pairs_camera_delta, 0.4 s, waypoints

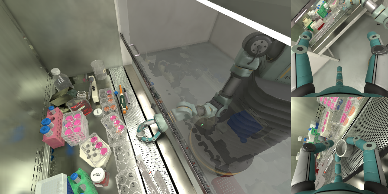R -21 177 693, -88 46 8, 33 51 79, 44, tips 0 -26 145, 30 11 146, -30 11 146. L 567 171 449, -87 31 39, 1 -77 64, 142, tips 0 82 147, 71 -41 147, -71 -41 147. Camera 677, 1 -66 -76

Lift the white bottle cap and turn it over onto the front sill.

R: position x=+10 y=-6 z=-15 rotation rx=+16.3 ry=-1.2 rz=-3.8 grip=+8 thumb thumb_x=+0 thumb_y=-6 thumb_z=+2 index index_x=-3 index_y=+11 index_z=+1 middle middle_x=+2 middle_y=+11 middle_z=+1 | L: position x=+0 y=+0 z=+0
